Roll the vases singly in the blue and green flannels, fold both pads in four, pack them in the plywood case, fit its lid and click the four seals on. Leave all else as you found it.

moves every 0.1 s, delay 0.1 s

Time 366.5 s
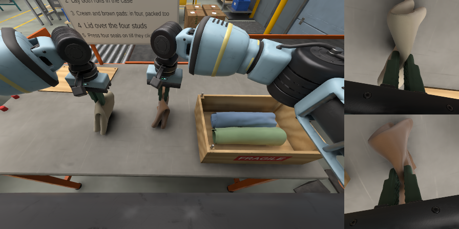C553 R493582335488599500401488504009e569532301 L433584331487599500401487502009e383536279 E500553

R507474493499498497500 L508474496500499497500
R508474493500499497497 L509475496500500497500
R508476493500499498500 L509475496
R510477492 L510475496499500499500e504483502
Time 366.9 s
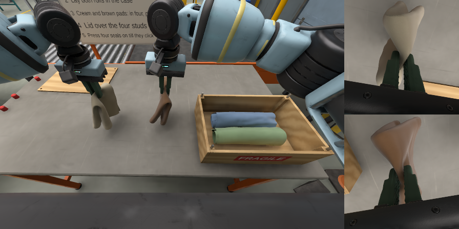C553 R496570332493600500400493502009e570525301 L436573329492600500400492501009e384533279 E500553

R512478492 L511476496e505478502
R515478491 L513477495500500499500e505477502
R517479490 L514477494
R518479490 L515477494e508473500
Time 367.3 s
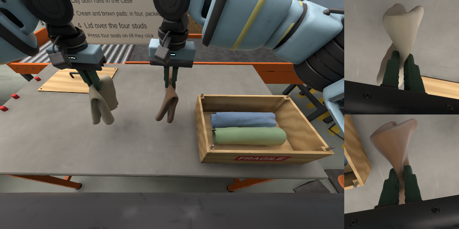C553 R502559328493600500400493501009e577519299 L442561327493600500400493501009e387523281 E500553

R519481490e518489494 L516479494e509472500
R519483491 L515480494e510481502
R516486492 L513484494e507487501
R512491494 L509489496e506487500
